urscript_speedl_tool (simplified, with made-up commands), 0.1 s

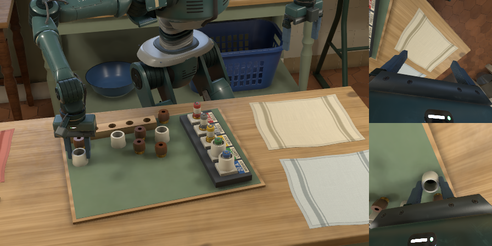R -319 989 1301, 0 100 0, -100 0 -1, 41. L 333 777 1565, 0 100 0, 81 0 59, 110. Base. Camera 1849, -1 56 83, 100 2 0

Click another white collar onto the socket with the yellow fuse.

right: speedl(in_tool([-0.003, -0.051, -0.110, 0.00, 0.00, 0.00]), a=5)
right: rq_move(183)
left: speedl(in_tool([0.000, 0.000, 0.000, 0.00, 0.00, 0.00]), a=5)
left: rq_move(0)
set_base([0.000, 0.000, 0.00])
